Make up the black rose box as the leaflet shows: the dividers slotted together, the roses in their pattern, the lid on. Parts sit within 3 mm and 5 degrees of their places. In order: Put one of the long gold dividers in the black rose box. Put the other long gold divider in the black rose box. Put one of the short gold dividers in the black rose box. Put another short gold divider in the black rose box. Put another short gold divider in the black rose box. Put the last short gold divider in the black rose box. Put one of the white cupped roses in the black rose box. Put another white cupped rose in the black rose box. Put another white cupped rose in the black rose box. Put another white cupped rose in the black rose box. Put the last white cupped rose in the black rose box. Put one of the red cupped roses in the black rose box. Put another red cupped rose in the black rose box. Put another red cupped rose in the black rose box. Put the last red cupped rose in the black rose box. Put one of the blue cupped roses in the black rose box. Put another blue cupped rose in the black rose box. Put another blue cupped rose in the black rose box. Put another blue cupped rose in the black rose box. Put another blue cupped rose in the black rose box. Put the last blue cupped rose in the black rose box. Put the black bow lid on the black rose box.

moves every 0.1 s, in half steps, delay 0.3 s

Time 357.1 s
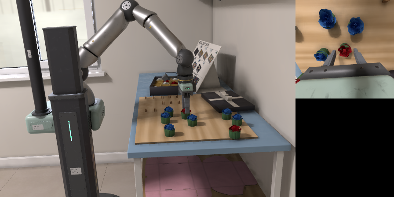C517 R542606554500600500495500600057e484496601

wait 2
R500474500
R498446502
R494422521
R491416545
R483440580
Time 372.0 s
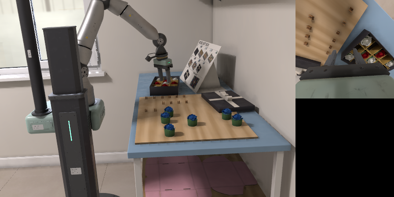C517 R524594643509599507440500580054e448481627

R499506377494492505500
R499506377496492504500
R499508377496492504500
R499508377496492504500
R499510377494492505500
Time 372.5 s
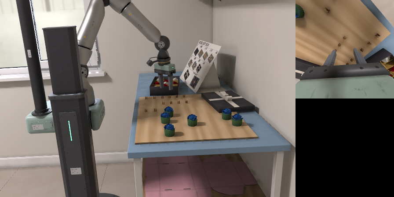C517 R524595609505600504434500576057e453477614

R499510377494494503500
R499510383496494502500
R499508403496494502500e531512474
R500506430496496502500e524512483
R500504464e513506491
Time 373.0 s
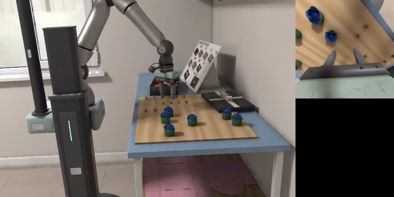C517 R523598575501600501429500571057e461478602

R498502486e504502498
R500500498
hold
hold
hold
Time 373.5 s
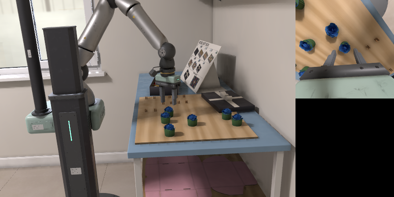C517 R523599562500600500427500569057e466480597

R500514500
R500528500
R500534500
R500528500
R500516500
hold
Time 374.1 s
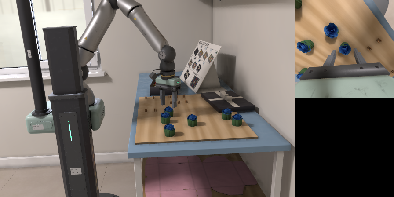C517 R523603562500600500428500569057e468481597

hold
R500500500500500500484
hold
hold
hold
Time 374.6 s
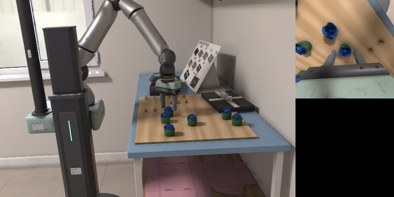C517 R523606562500600500428500569057e470483597

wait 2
R500474500
R500446504
R500422522500496500500
R503416546500494500500
R505440580500490500500
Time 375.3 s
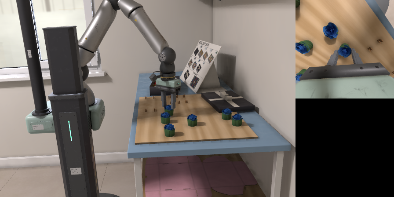C517 R523602562500600500428500569042e469482597

R504476610500488500500
R506496626500486500500
R506498628500484500500
R506500628500484502500
R506502628500486502500
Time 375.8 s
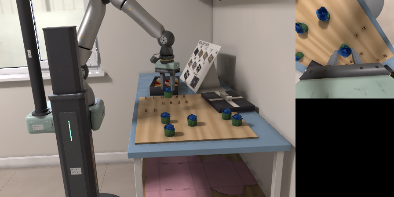C517 R524588582500600500422500563042e455475601

R506500626502486500500e493512547
R504502626502486500500
R504502626500484500500
R506502626500484500500
R506504626502486500500
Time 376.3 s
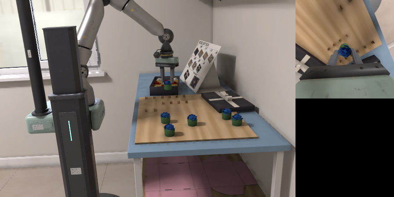C517 R526588617500600500414500551042e452477613

R506504626502486500500
R506504626500484500500
R506506626500484500500
R506506626502486500500
R506506626502486500500
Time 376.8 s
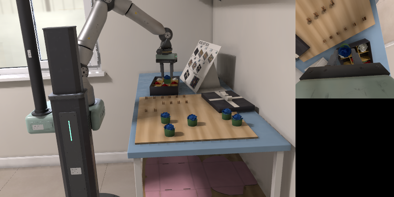C517 R528588652500600500408500538042e453483627

R506508626502486498500e513556561
R506508626500486498500
R504508624500484500500
R507508618502486500500
R505508596502490500500
